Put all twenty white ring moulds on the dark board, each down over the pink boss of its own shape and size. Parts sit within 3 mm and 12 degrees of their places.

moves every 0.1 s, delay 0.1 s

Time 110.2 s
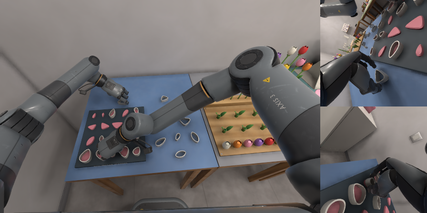C551 R448643304471593524419490442010t516527623i525564625m506544566r487541559e553553317 L448649377522593528413506548032t517487623i527421625m506457574r487460566e408581295 E498552

R500504500
R500503499 L501500500
R500502500
hold
hold
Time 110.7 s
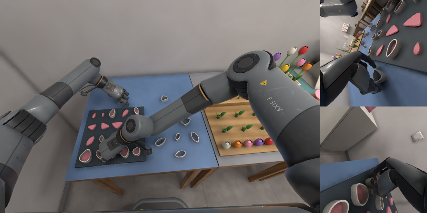C551 R448645304471593524419490442010t516527623i525564625m506544566r487541559e553555317 L448650377522593528412506548032t517487623i527421625m506457574r487460566e408581295 E498552

Rt502504499i500495498m500501500r500501499 L500500500t500497500i500503500
Rt501501500i500498500m500501500r500501500 Lt500495500i500505500
Rt500499500i500501500m500499500r500499500
Rt500499500i500501500m500499500r500499501 Lt500496500i500505500
Rt500498500i500502500 Lt500496500i500504500
Rt500497500i500502500 Li500504500
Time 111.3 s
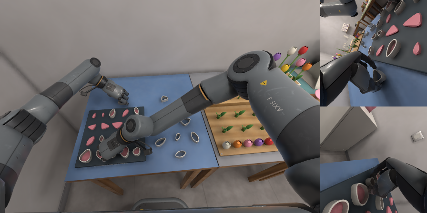C551 R448645304471593524419490442011t516526623i525566625m506543566r487541559e553555317 L448650378522593528412506548025t517482623i526426625m506457574r487460566e408581295 E498552

Rt500495500i500504500 Lt500498500i500502500
Rt500494500 Lt501495499i500506499m500500497r500500497
Rt500493500
Lt501493499i500507499m500500497r500500497
R501500500t501494501 Lm500500497r500500497
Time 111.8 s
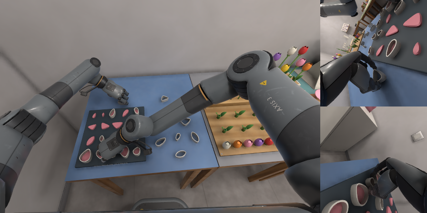C551 R448645304471593524419490442016t516524623i526570625m506543566r487541559e553555317 L448650378522593528412506548023t517481623i526427625m506457572r487460564e408581295 E498552

R501497500t501494501 L500496500m500500497r500500497
R501492500t501494501 L500490500m500500497r500500497
R501486500 L501482500
R502482499t501497500 L500479499500499499500m500500497r500499498
R509484500500497499500t500503500i500501500m500500503r500500503 L499483497500496499500
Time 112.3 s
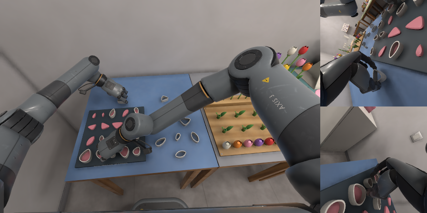C551 R448641304471593524419490442022t516518624i526570625m506543566r487541559e554550317 L448644378522593529412506548023t517481623i526428625m506457568r487460560e405580294 E498552

R518490500500492497500t500504500m500500506r500499505 L498490495500492500500
R529494501501488496500t500504500m500500506r500499506 L497495493500487500500e477499482
R538495502501485494500m500501506 L497496491499482500500
R542496501500483493500t500501500r500500503 L496496489499480500500
R542497501500483493500 L496496489500481500500
